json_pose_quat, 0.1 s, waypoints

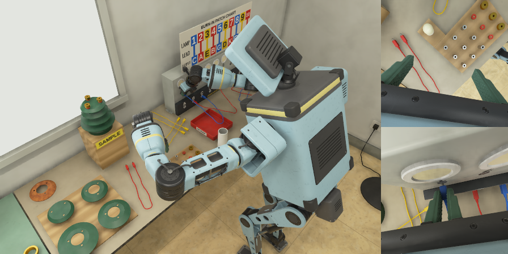R 719 12 146, 51 2 -86, 3 -100 0, 11. L 439 434 207, 12 -20 -97, -85 -53 1, 110. Base. Camera -359 894 1163, 56 -48 -68, -67 -74 -3
{"right": {"position": [0.719, 0.012, 0.146], "rotation": [0.004, -0.965, -0.014, -0.263], "gripper": 0.011}, "left": {"position": [0.439, 0.434, 0.207], "rotation": [0.061, 0.870, -0.479, 0.102], "gripper": 0.110}, "base": [0.000, 0.000, 0.000]}

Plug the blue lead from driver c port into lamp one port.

{"right": {"position": [0.727, 0.012, 0.146], "rotation": [0.002, -0.962, -0.011, -0.274], "gripper": 0.000}, "left": {"position": [0.440, 0.434, 0.207], "rotation": [0.057, 0.869, -0.481, 0.103]}}
